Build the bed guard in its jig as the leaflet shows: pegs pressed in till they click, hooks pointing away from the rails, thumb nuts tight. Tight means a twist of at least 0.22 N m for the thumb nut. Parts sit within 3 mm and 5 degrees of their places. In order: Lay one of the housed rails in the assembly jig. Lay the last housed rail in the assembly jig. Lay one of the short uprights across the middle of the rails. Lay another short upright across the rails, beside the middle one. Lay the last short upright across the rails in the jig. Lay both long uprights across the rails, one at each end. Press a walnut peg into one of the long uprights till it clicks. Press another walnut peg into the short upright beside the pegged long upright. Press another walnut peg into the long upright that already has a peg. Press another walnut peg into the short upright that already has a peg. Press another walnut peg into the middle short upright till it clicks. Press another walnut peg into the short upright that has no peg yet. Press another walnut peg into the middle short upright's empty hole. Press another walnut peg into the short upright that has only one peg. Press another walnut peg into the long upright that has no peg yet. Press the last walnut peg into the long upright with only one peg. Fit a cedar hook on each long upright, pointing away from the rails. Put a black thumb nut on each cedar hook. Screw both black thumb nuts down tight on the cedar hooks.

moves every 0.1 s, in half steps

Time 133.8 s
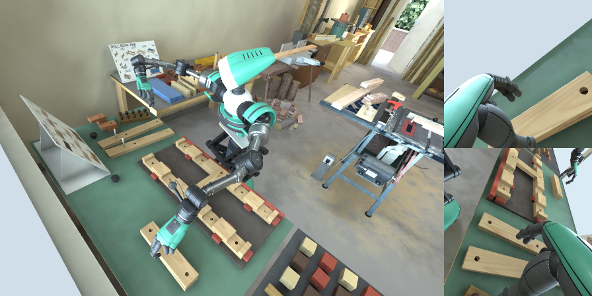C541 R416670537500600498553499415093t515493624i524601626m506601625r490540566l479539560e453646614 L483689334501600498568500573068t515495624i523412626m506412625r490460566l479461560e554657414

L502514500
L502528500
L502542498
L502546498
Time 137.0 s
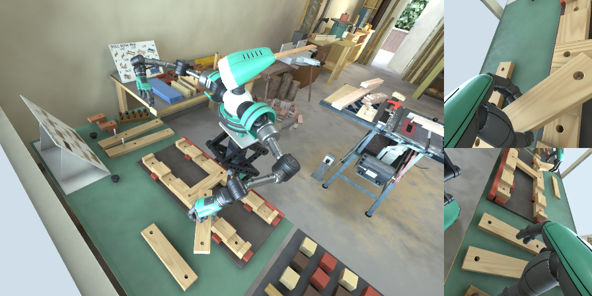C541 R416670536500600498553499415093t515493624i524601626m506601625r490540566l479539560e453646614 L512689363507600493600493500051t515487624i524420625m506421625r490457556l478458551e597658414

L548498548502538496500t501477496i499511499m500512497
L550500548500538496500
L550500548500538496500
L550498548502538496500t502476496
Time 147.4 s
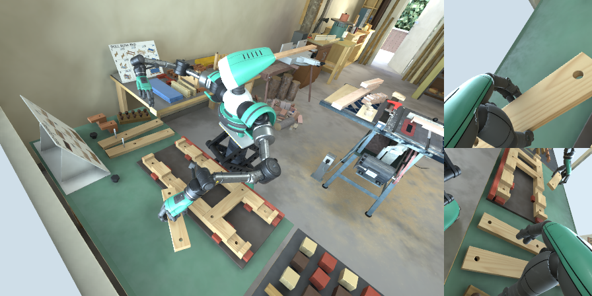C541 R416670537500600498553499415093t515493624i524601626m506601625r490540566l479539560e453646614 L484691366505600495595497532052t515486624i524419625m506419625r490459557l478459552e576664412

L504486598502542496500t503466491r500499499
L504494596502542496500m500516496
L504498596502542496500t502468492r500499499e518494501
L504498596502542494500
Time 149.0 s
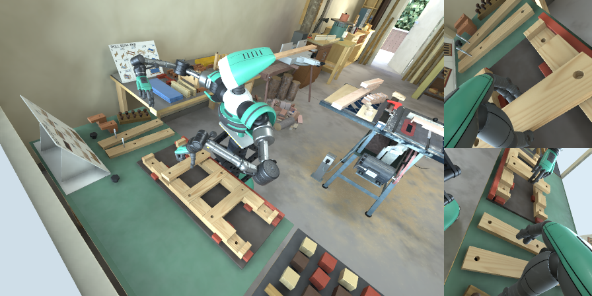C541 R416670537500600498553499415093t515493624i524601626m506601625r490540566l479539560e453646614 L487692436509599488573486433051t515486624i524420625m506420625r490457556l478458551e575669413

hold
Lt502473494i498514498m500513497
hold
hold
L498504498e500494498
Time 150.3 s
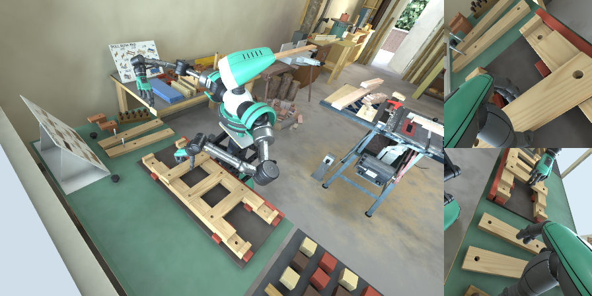C541 R416670537500600498553499415093t515493624i524601626m506601625r490540566l479539560e453646614 L486696437509599489573486433051t515486624i523420625m506420625r490457556l478458551e576669413

L502502498511500514500
L504506498513500515500i499512498m499512497
L504510498512500510500
L504514498506500506500t502475495
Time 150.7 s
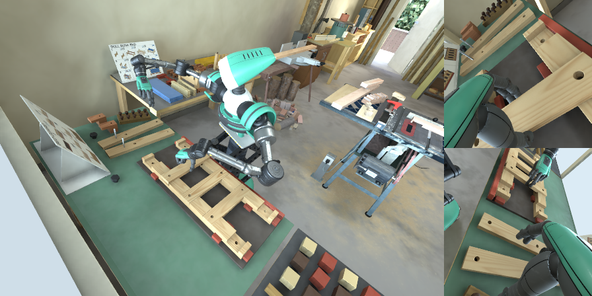C541 R416670536500600498553499415093t515493624i524601626m506601625r490540566l479539560e453646614 L486698437501600496574496432052t515486624i523420625m506420625r490457556l478458551e582670413

L504514500
L504512502
L504508504t502473495
hold
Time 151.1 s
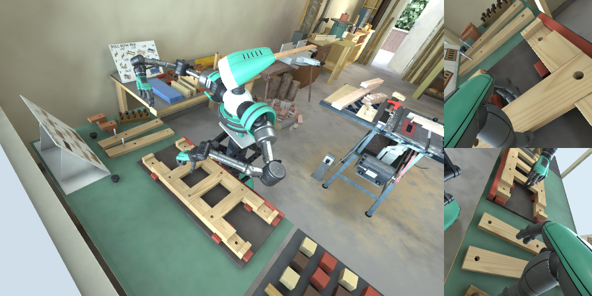C541 R416670537500600498553499415093t515493624i524601626m506601625r490540566l479539560e453646614 L487700437499600497573499432052t515486624i523420625m506420625r490457556l478458551e584670414

hold
hold
R491500514500506500500 Lt501486499i500506500m500506499
R481498529500512500500 Lt500499500i500500501m500501500
R466498555500520500500 Lt500501500i500499500m500499500
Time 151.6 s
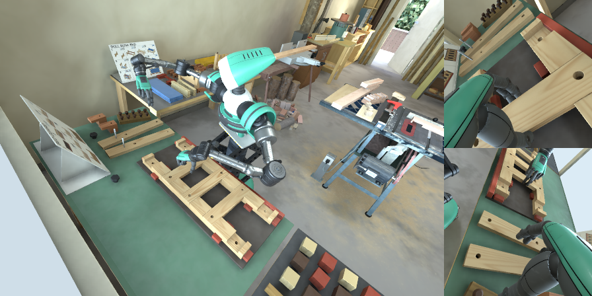C541 R414670539500600498549499413093t515493624i524601626m506601625r490540566l479539560e454646616 L487700437499600497573499432053t515487625i523419626m506419625r490457556l478458551e584670414

R453500574500526500500 Lt500501500i500499500m500499500
R444500590500532500500 Lt500502500i500498500m500498500
R440500594502534500500 L500498500t500502500i500497500m500497500
R442498592502534500500 L500488500t500508500i500493500m500493500r500500503l500501503
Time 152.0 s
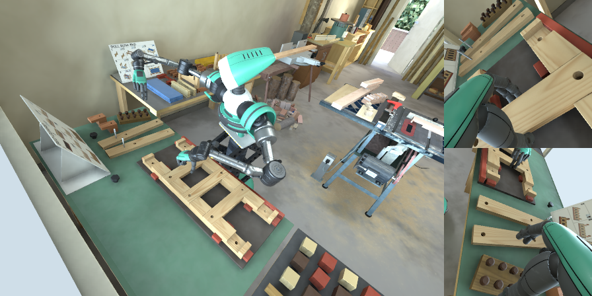C541 R405670554500600498533498406093t515493624i524601626m506601625r490540566l479539560e458647622 L487701437499600497573499432057t514489625i523417626m506417625r490457556l478458551e584670414

R446498586502530500500 L500478500t500506500i500495500m500495500r500501504
R459500566500524500500 L492464506t501504500r500502507l501502506
R472500545500516500500 L479458515t501500500
R487500521 L457464532500502500500r500499503l500500503
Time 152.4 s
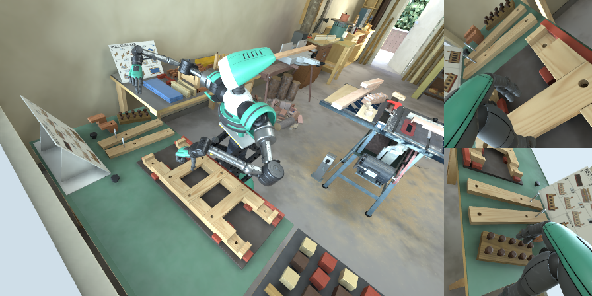C541 R394670570500600498513498401093t515493624i524601626m506601625r490540566l479539560e460647624 L485694439499600497574499432068t515495625i524412626m506412625r490459562l479461556e580670413

R496500506502502502500 L436478547r500500502l500500502
L421492559500504500500r500500502l500500502
L415498565r500501503
R500498500 L411502568500504502500r500501501e401508524
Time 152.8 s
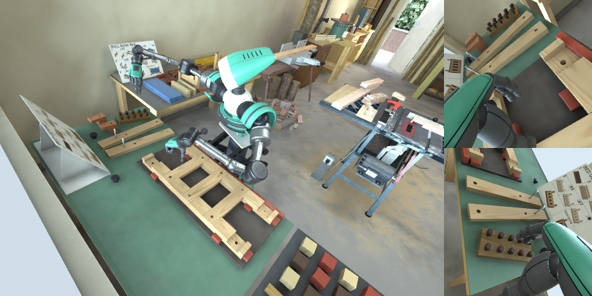C541 R394670571499600499512499401093t515493624i524601626m506601625r490540566l479539560e460647625 L470692449500600498572498431068t515495625i524412626m506412625r490459565l478461559e561674415

L409504568r500501501e405502528
L411504566500504502500
L411504566
L411502566500504502500
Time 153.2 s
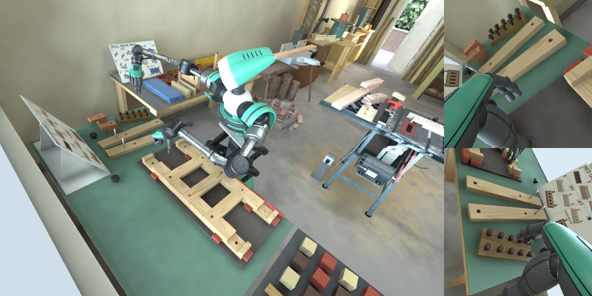C541 R393670571499600499512499401093t515493624i524601626m506601625r490540566l479539560e460647625 L452693463500600498570499429068t515495625i524412626m506412625r490460566l478461559e541673423

L409504566
L409504566500502504500
L411506566500502504500
L415504563502504504500
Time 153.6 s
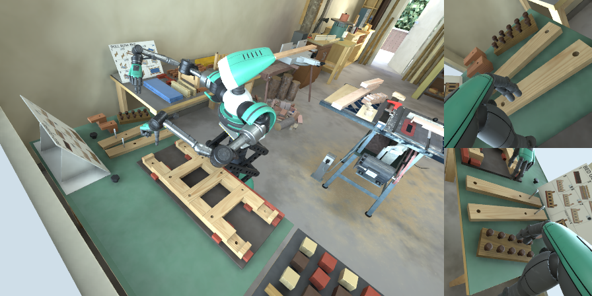C541 R393670571499600499512499401093t515493624i524601626m506601625r490540566l479539560e460647625 L433693476499600498569499427068t515495625i524412626m506412625r490460566l478461559e524671435

L422504557
L438502543
L459500530
L479500513500500502500
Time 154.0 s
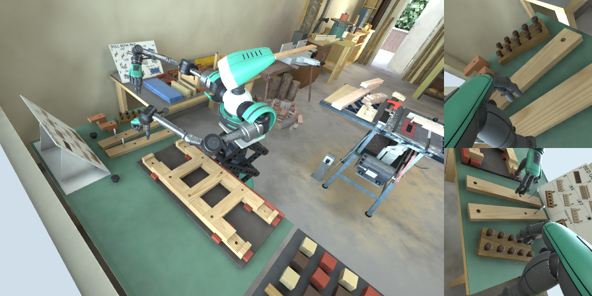C541 R393670571499600499512499401093t515493624i524601626m506601625r490540566l479539560e460647625 L420694486499600499568500426068t515495625i524412626m506412625r490460566l478461559e513667447

hold
L500500498
hold
L500502500
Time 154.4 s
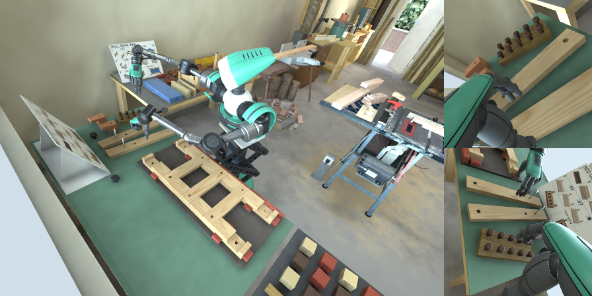C541 R393670571499600499512499401093t515493624i524601626m506601625r490540566l479539560e460647625 L419694486498600499568500426068t515495625i524412626m506412625r490460566l478461559e512666448

L502512500
L504526500500500502500
L506540500e510518490
L506546502
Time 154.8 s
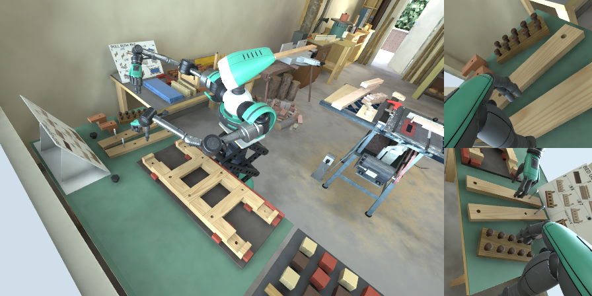C541 R393670571499600499512499401093t515493624i524601626m506601625r490540566l479539560e460647625 L419698486498600499568501426068t515495625i524412626m506412625r490460566l478461559e514669447

L504542502
L502534500t500498500i500502500m500503500
L500524500t500493500i500507500m500508500
L500518500t500489500i500511500m500511500
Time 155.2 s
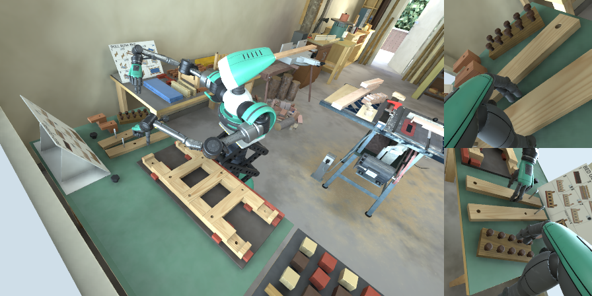C541 R393670571499600499512499401093t515493624i524601626m506601625r490540566l479539560e460647625 L420706487498600499568501426063t515492625i523414626m506415625r490460566l478461559e515672447

Lt500490500i500509500m500505500
L502504500t500501500i500500499m501500500
Lt501487498i500506499m500507498r500500499
Lt502471494i499514498m500515496r500500497l501500498
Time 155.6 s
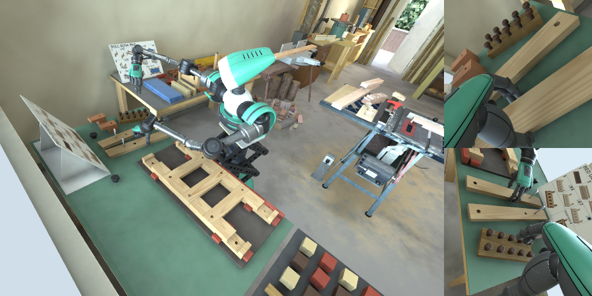C541 R393670571499600499512499401093t515493624i524601626m506601625r490540566l479539560e460647625 L420708487497600499568501426054t515488625i524419625m506419625r490460566l478461559e515673447

Lt503459488i498521497m499521494
Lt503461489r500500497l501500497
R500500498 L500498500t503461488i498522496m499522494r500500497
R503504486500496500500 L502490498t503463490i499520497m500521495r500500497l500500498
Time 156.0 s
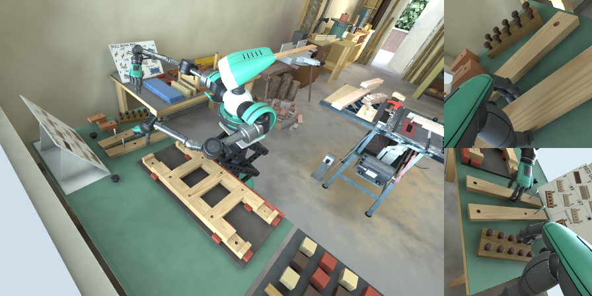C541 R393670571499600499512499401093t515493624i524601626m506601625r490540566l479539560e460647624 L420708487498600499567501426051t515486624i523420625m506420625r490460563l479460556e515673447

R503510470500490500500t500502500i500498500m500497500e489496488 L504478494t503467492i499518497m500518496r500500497l500500498
R506520444500482500500t500508500i500492500m500491500e479496475 L515462481t502472494i499515498m500516497r500500497l500500498
R509526422500474500500t500511500i500489500m500488500e475498465 L528450463500498500500t502477496i499512499m500513497l500499498
R512534406500470500500t500504500i500499500m500499500 L542442442500496500500t501482497i499509499m500510498r500499498l500499498
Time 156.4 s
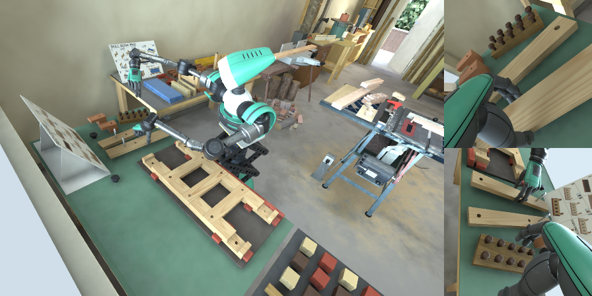C541 R394674561499600499524499403077t515500625i524593626m506593625r490540566l479539560e456647620 L423702483497600498568501427051t515486625i524420625m506420626r490460559l479460554e517672443

R512534402500468500500t500510500i500496500m500495500r500500498l500500499 L555444426500494500500t501485498i500508499m500509498r500499498l500499498
R512536402500468500500t500501500i500499500m500497500r500500499l500501500 L561450418500492500500t500486498i500507499m500508498l500499498
R512534402498468500500t500503500r499500500 L564454417500492498500t501481497i499509499m499510497r500499499e559490438
R512534402498468500500t500499500i500501500m500499500r500500501 L564456415500494498500t502474495i499512498m499514496l500499499e560488444
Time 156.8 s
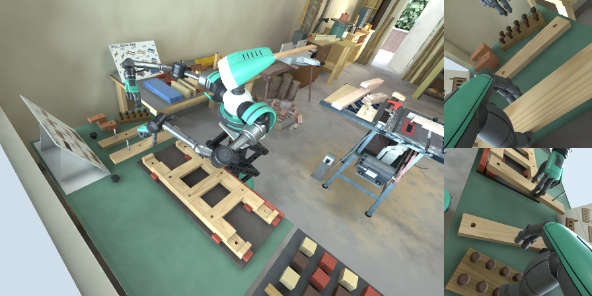C541 R397681540500600499545499411069t515505625i524591626m506589625r490540565l479539559e449648607 L435691467497600498572501430052t515487624i524420625m506420626r490459557l478459551e528671431

R510534402500468500500t500515499i499494500m500493499r500500499l500500499 L566458413500494498500t502470494i499514498m499515496r499498499e562488449
R510536400500468502500t500500499i500499500m500499500r501500500l500499500 L566462413500494498500t502469493i499515498m500516496
R512536402500468502500t500502500i500499500m500498500 L566462413500492498500
R512534406500470500500t500493500i501500500m500503501r500500501 L566462413500492500500
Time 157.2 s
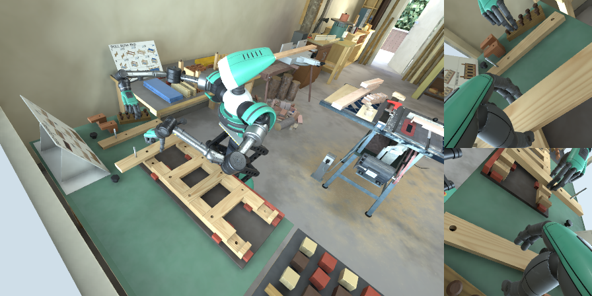C541 R399689520500600499564499423063t515510624i523589626m506586625r491540566l479539560e444650588 L448684450498600498575500434051t516487624i524421625m506421625r490458556l478458551e541669421

R509530416500472500500t500496500e496502402 L566460413500494500500t502471494m499515496r500499500
R509520438500480502500 L566462413500494498500
R504510462498488502500 L566460413500492498500t501474495i499513498m499514496
R503506484 L566460413500492498500t501476496i499512499m500513497
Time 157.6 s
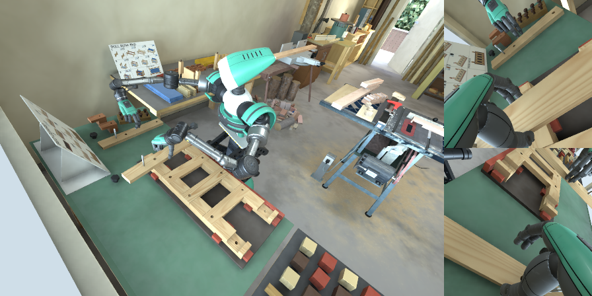C541 R400694507500600499575499434066t515506624i524588626m506588626r490540566l479539560e443651572 L462676432498600498578501438051t516487624i524421625m506421625r490457556l478458551e553666415

R502502496500498500500 L566460415500494500500t501477496i499511499m500512497e555476480
L566460415500494500500e553474484
R500498500 L566460413500492500500t501478496e547476488
L562462416500492498500t501477496e538478492
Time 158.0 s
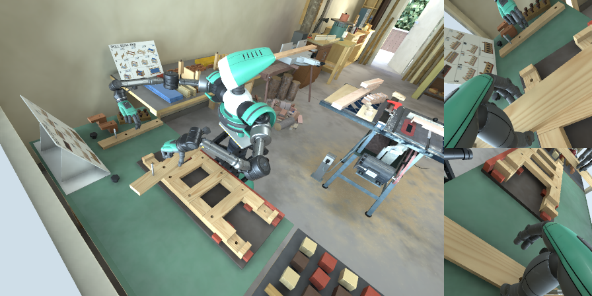C541 R400694506500600499576499435067t515506624i524588626m506588626r490540566l479539560e443651571 L475668414497600498581501442052t516487624i524420626m506421625r490457556l478458551e565662412

L557466424500494498500
L542472442t501475495i499512498m500513496
L530480461498496500500
L515490483
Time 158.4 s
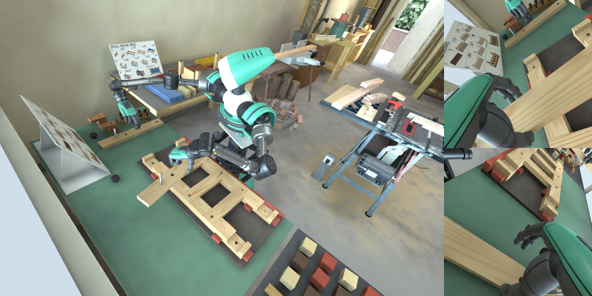C541 R400694506500600499576499434067t515506624i524588626m506588626r490540566l479539560e443651571 L484663402498600499583501444052t516487624i524421625m506421625r490457556l478458551e569659411

Lt501473495i499512498
Lm499513497
hold
hold
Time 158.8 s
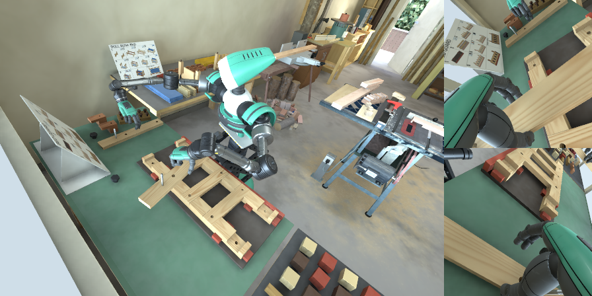C541 R400694506500600499576499434067t515506624i524588626m506588626r490540566l479539560e443651571 L485663401498600498584500445052t515487624i524421625m506421625r490457556l478458551e570659411

hold
hold
R502498502
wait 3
R500512502
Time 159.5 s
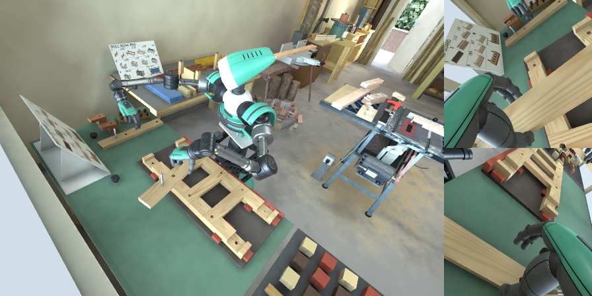C541 R400694506500600499576499434067t515506624i524588626m506588626r490540566l479539560e443651571 L485663401498600498584500445052t515487624i524421625m506421625r490457556l478458551e570659411

R498528502
R498540502
R500542500
R500540500
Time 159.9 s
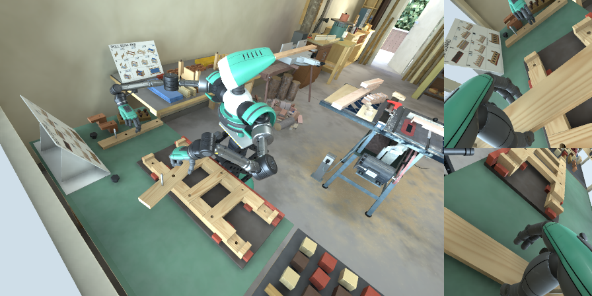C541 R400701506500600499575499434067t515506624i524588626m506588626r490540566l479539560e443654571 L485663401498600498584500445052t515487624i524421625m506421625r490457556l478458551e570659411

R500534500t500503500i500499500m500497500
R502526500t500509500i500493500m500492500
R502518500t500511500i500490500m500489500
Rt500505500i500491500m500495500
